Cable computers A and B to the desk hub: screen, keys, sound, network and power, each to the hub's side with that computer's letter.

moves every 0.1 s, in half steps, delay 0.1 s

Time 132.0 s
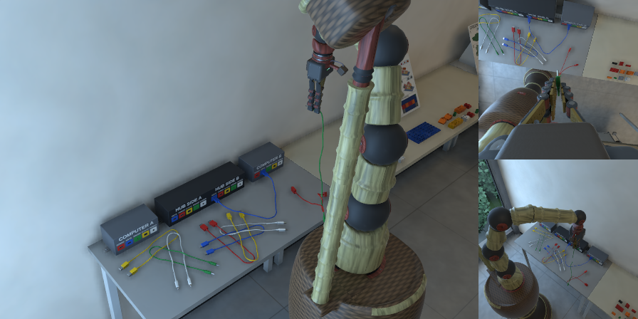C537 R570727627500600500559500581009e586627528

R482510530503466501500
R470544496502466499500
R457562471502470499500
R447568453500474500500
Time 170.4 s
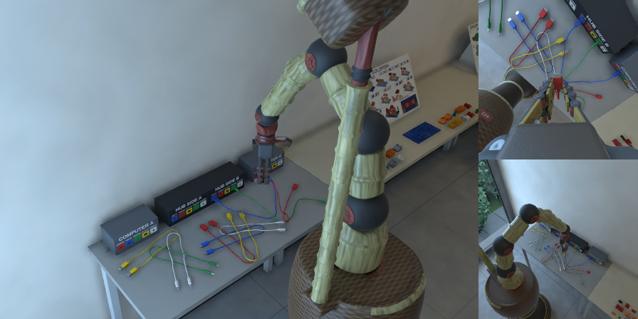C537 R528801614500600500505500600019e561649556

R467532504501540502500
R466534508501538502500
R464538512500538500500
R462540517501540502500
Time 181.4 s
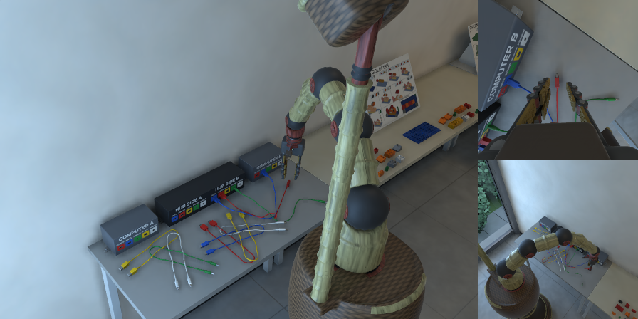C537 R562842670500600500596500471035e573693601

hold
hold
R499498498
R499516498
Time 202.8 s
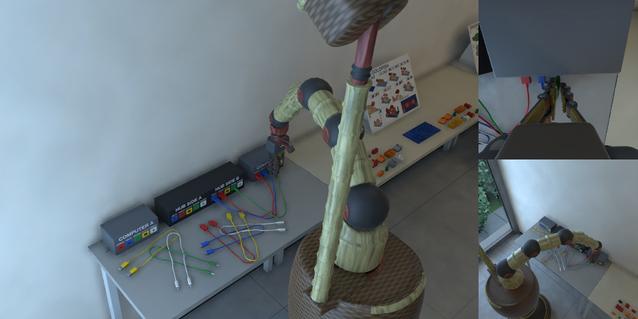C537 R547846681500600500576500564009e565705605

R478492525
R476490526
R480490524
R484490518
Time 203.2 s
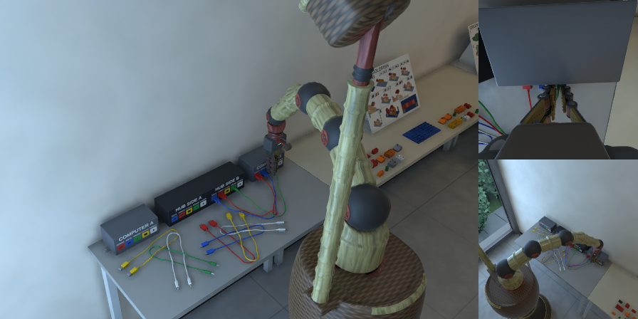C537 R545846683501600497577501564009e564709606

R491492510
R497494503
R499494498
R501494497
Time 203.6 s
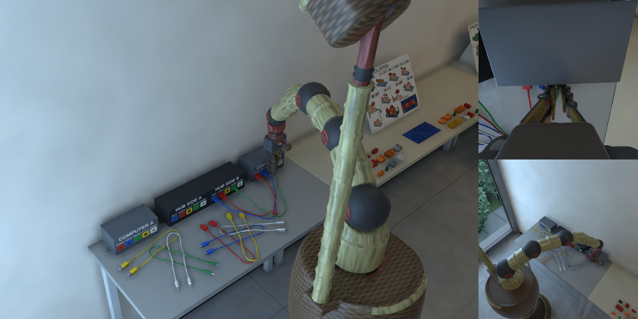C537 R545846683501600498576501565009e564709606

R500494496
hold
hold
R493494505
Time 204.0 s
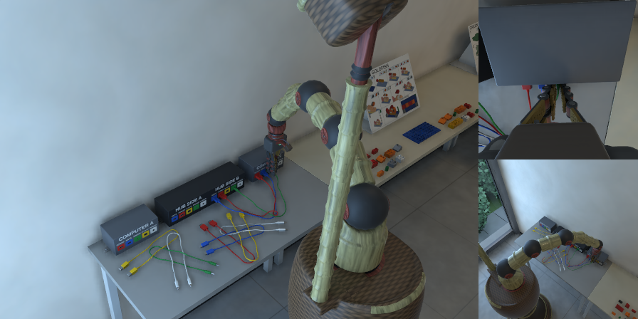C537 R545846683500600499576500565009e564708605

R488494512
R486494513
R490494511
R495496504
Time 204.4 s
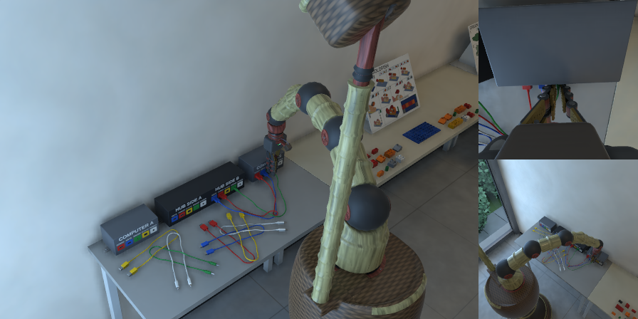C537 R545846683501600498577501564009e564709606

R500496500503500503510
R501496497503500501507
R501492497
R501476493503504501500
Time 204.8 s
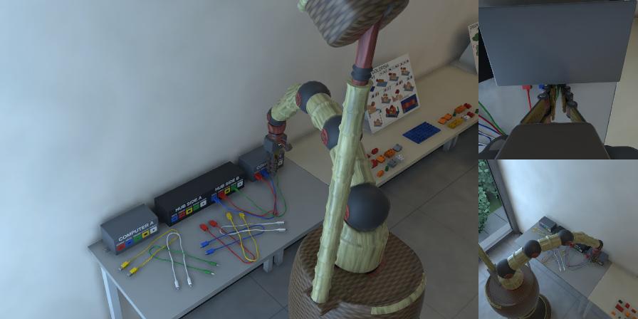C537 R545846683500600499576500565010e564708606

R502460484503510501500
R501452471503522501500
R500458461500532500500
R500468454498538501500
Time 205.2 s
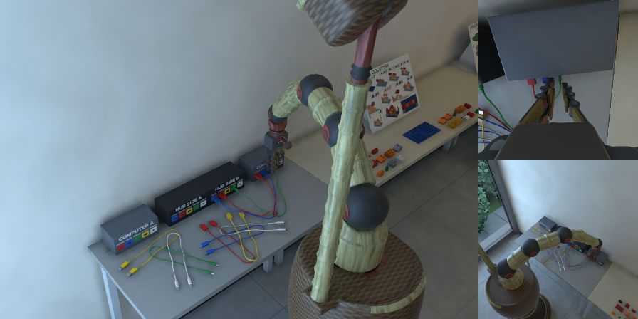C537 R545840680500600501583500556016e564701603

R500478450498540501511
R499486448498540501500
R500492445500540500500
R500494445500540500500
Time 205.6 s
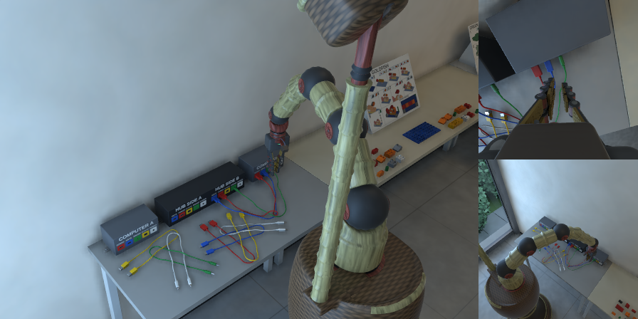C537 R545836671499600500595501532017e564692599

R501494443500540500500
R501496443498540501500
R500498441498540501500
R499498444498540501500
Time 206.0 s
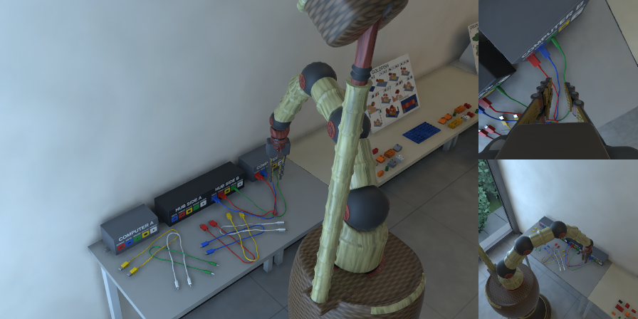C537 R545836660499600500600501504027e564686594

R499496444500540500500
R499496444500540500500
R501496443500540500500
R501496443498540501500
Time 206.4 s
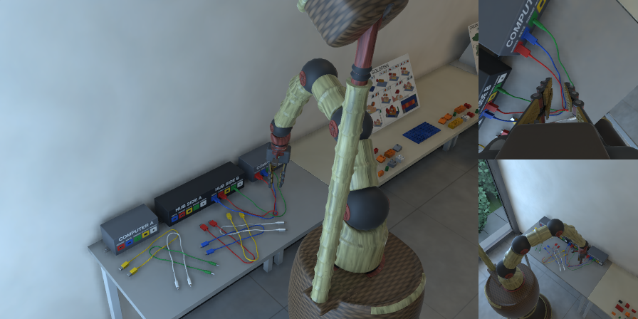C537 R545836649500600501597501476027e563681590

R501496443498540501500
R501498443498540501500
R500498445500540500500
R499498444500540500500
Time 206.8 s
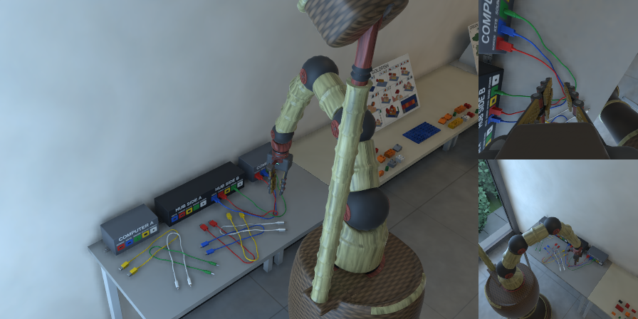C537 R545836638499600500587501450027e563677586

R499498444500540500500
R501496443498540501500
R501498443498540501500
R502496445500540500500
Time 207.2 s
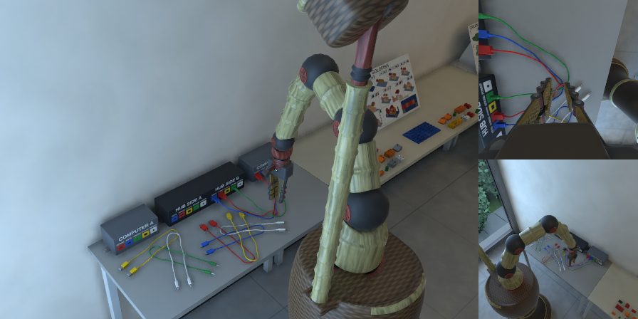C537 R545836626500600500569500428027e562673582

R502498445500540500500
R502500445498540501500
R500504445498540501500
R500508445500540500500
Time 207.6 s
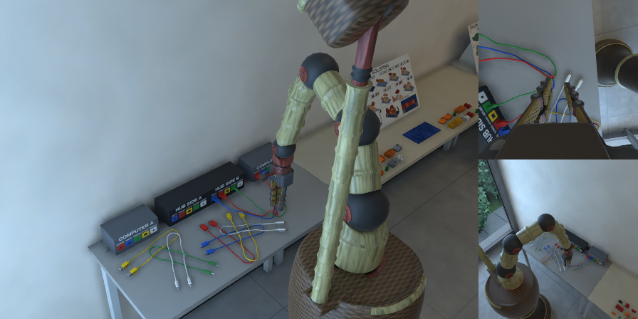C537 R546836616500600500546500411027e561670578

R501510447500540500500
R502510449500540500500
R501512454498536501500
R501512462501530502500
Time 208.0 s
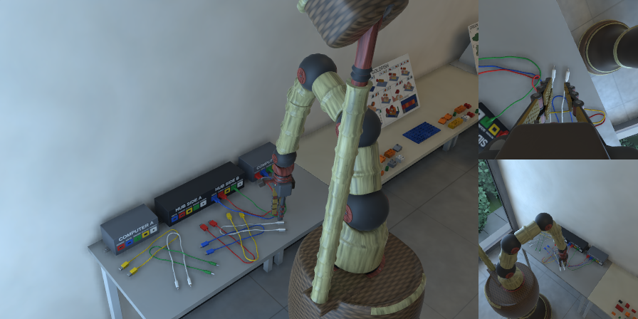C537 R546839605500600500520500402027e559670575

R501510473501522502500
R503506481500512500500
hold
hold
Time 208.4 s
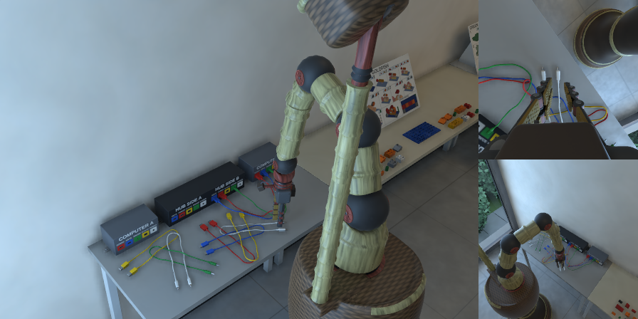C537 R546841601500600500507500400027e558671574

hold
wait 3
R503498501
hold
hold
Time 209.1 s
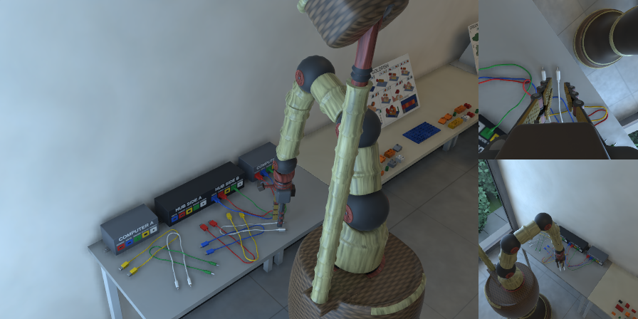C537 R546841601500600500507500400027e558671574

hold
R504512500500504500495
R507528501500508500500
R508542499
R504544498
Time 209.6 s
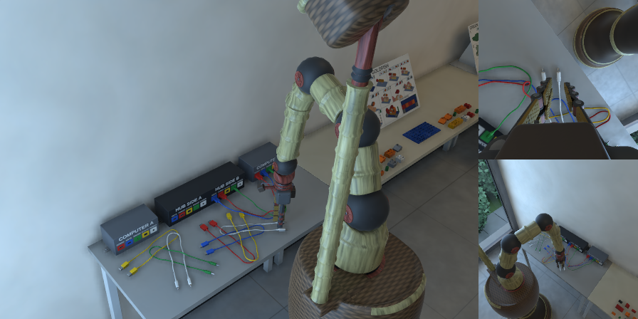C537 R546844601500600500504500400027e557673576

R501536497
R501526497
Re494516520
R502502499
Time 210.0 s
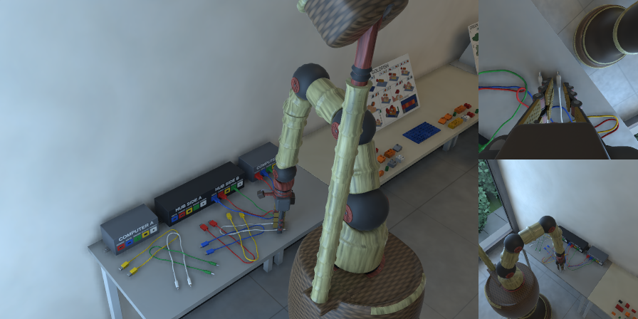C537 R547852601500600500504500400022e556680579

hold
R502498499500500500485
hold
hold
hold
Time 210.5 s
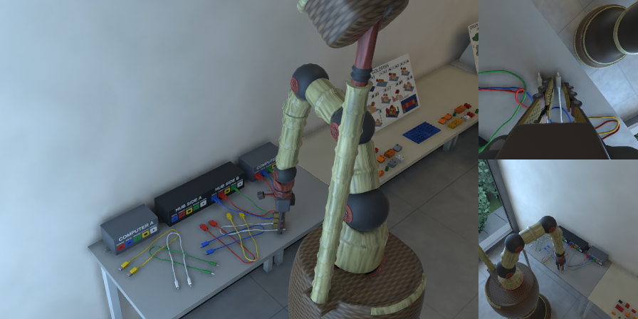C537 R547852601500600500503500400022e556680580

hold
hold
hold
hold
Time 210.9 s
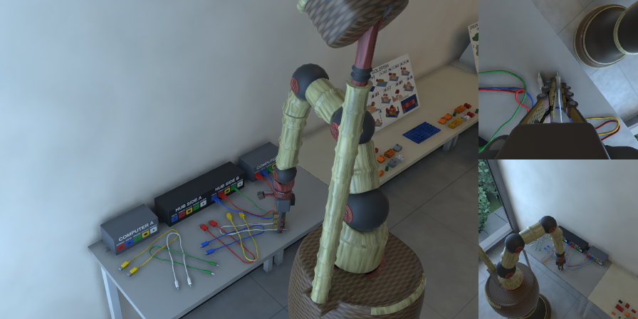C537 R547852601500600500503500400010e556681580

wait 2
R499476498
R498450501
R501420508
R509402511
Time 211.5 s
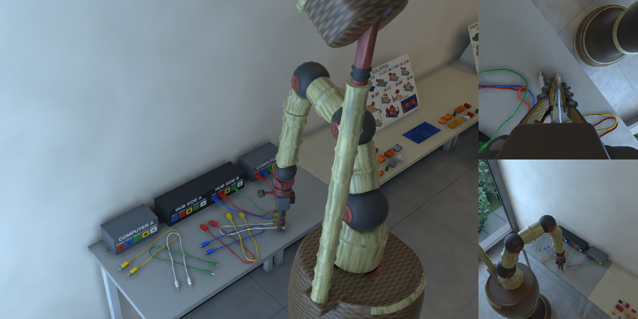C537 R546848601500600500503500400010e556677578

R512390512498498501500
R511386510498494501500
R508384509500490500500
R506382508499488498500
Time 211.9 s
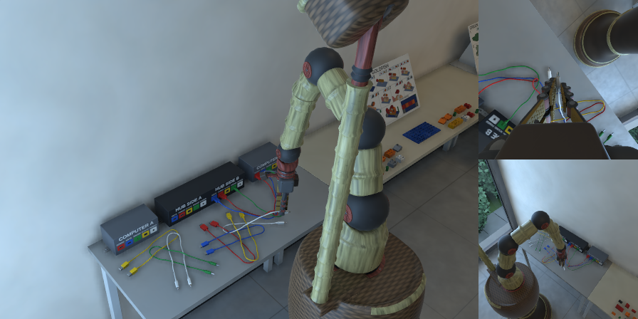C537 R548828604499600500505500400010e563661568

R507382506499488498500
R505382507497488499500
R507384506497486499500
R507384506497486499500
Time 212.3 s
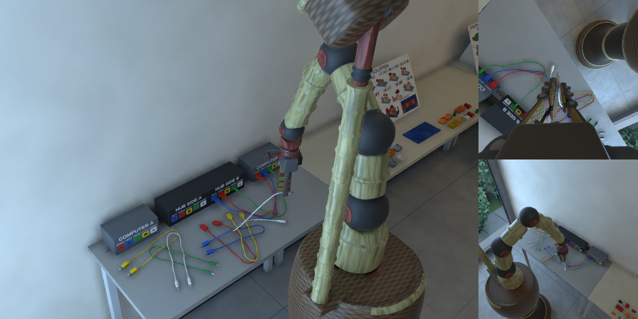C537 R549805605499600501513501401010e570646554

R507382506499488498500
R505382507500488500500
R505382507500488500500
R505382507497486499500
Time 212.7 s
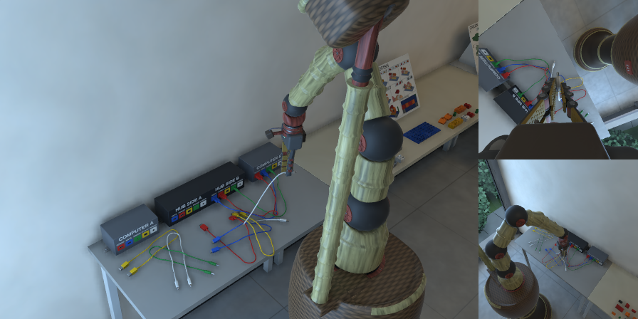C537 R550782607500600501522501402010e576635540

R505382507497486499500
R505384507497488499500
R505382507500488500500
R505382507499488498500
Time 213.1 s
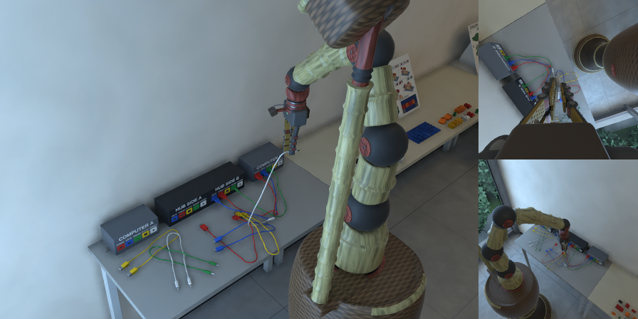C537 R550760608500600500531500405010e581629528

R505382507499488498500
R505384507499488498500
R506390508500488500500
R507398506498488501500
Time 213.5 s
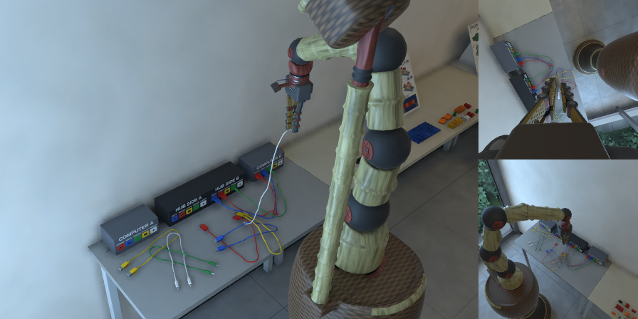C537 R551737610500600500539500408010e585626519

R506416504498490501500
R503434503500492500500
R503464501
R502484499
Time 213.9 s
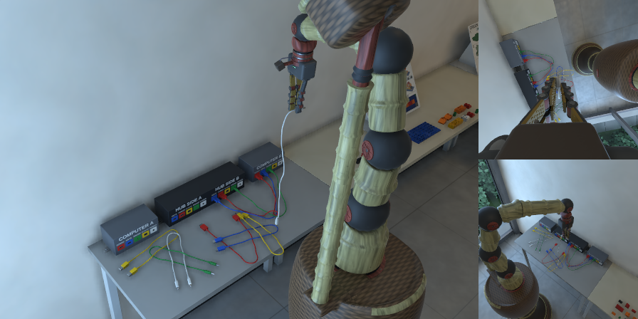C537 R552720611500600500545500411010e586624515

hold
hold
hold
hold
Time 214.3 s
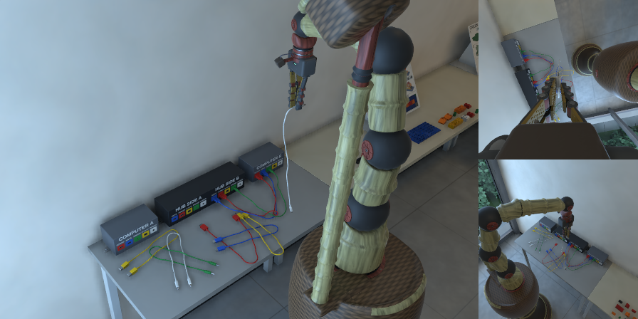C537 R552718611500600500546500411010e586624515

hold
hold
hold
hold
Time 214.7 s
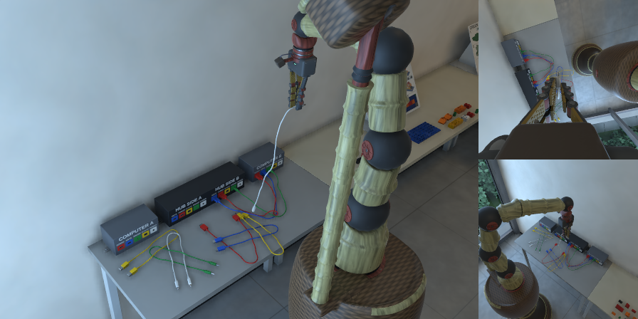C537 R552718611500600500546500411010e586624514

hold
hold
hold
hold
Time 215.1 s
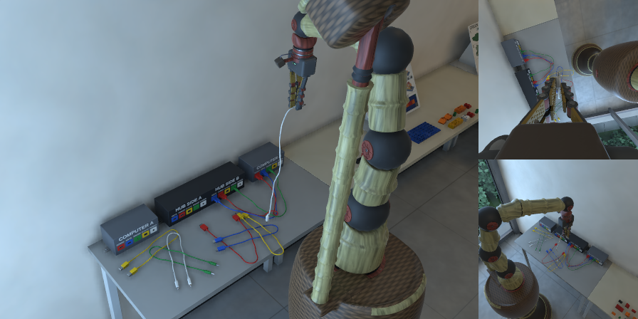C537 R552718611500600500546500411010e586624514

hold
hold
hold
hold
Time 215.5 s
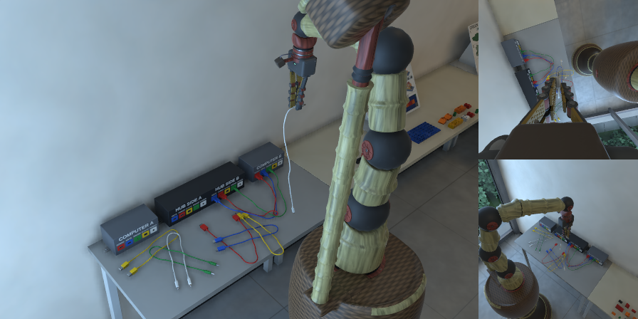C537 R552718611500600500546500411010e586624514

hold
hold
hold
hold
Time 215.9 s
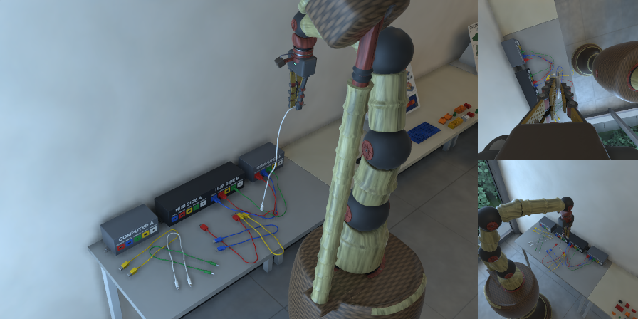C537 R552718611500600500546500411010e586624514

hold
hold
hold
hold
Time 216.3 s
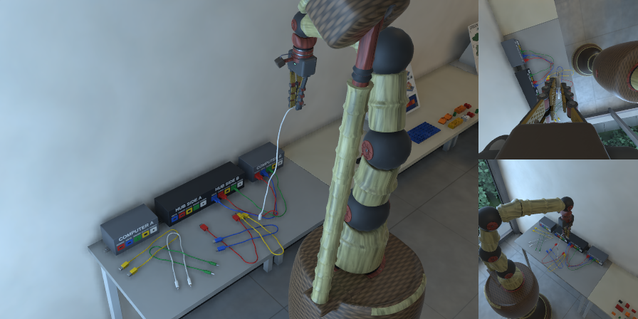C537 R552718611500600500546500411010e586624514

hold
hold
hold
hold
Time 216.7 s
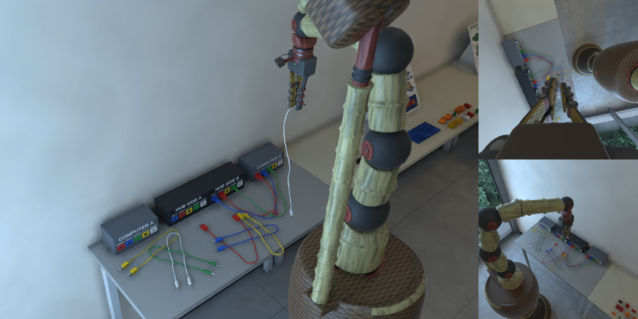C537 R552718611500600500546500411010e586624514

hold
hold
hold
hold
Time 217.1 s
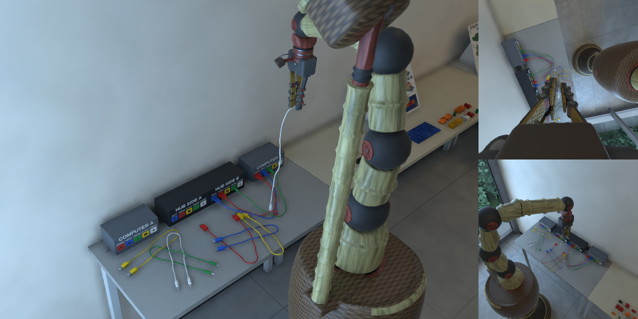C537 R552718611500600500546500411010e586624514

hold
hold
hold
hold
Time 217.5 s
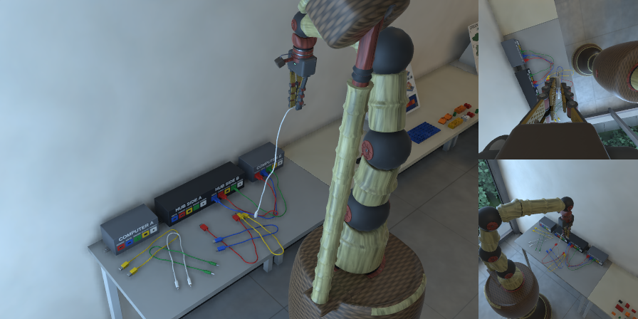C537 R552718611500600500546500411010e586624514

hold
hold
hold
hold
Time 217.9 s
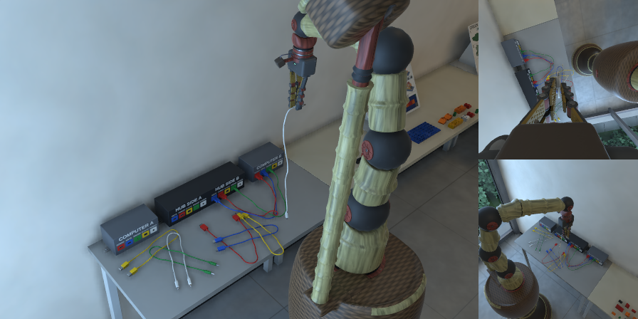C537 R552718611500600500546500411010e586624514

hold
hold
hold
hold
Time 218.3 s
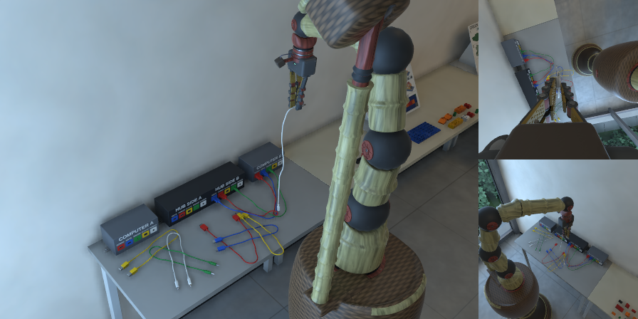C537 R552718611500600500546500411010e586624514

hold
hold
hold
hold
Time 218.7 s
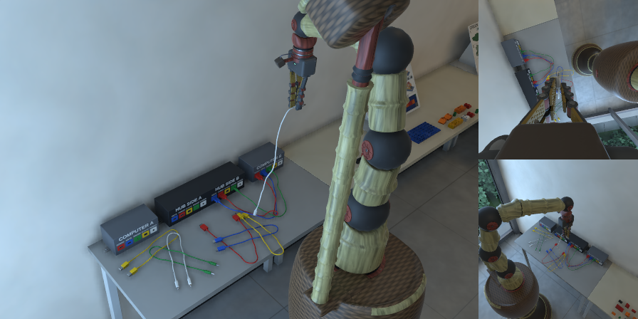C537 R552718611500600500546500411010e586624514

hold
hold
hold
R505496502500484500500
